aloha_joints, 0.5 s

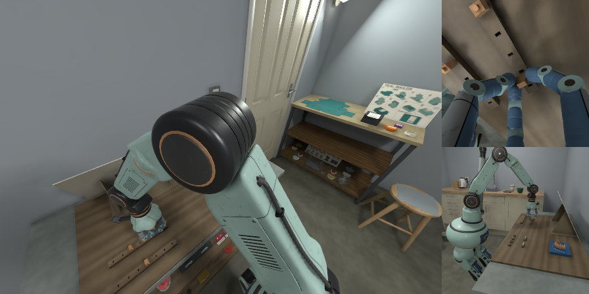R joints -25 20 111 -6 41 88, 391 188 55, -1 0 -100, 50 -86 -1, 11, tips 0 -8 147, 20 11 147, -7 4 147. Torso joints 239. Base. Camera 41 154 650, 60 -51 -61, -64 -77 0
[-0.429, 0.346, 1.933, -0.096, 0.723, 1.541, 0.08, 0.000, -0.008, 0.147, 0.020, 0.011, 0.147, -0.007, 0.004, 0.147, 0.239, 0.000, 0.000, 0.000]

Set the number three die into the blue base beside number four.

[-0.376, 0.273, 1.933, -0.077, 0.790, 1.555, 0.00, 0.000, -0.007, 0.146, 0.018, 0.011, 0.146, -0.005, 0.003, 0.146, 0.239, 0.000, 0.000, 0.000]
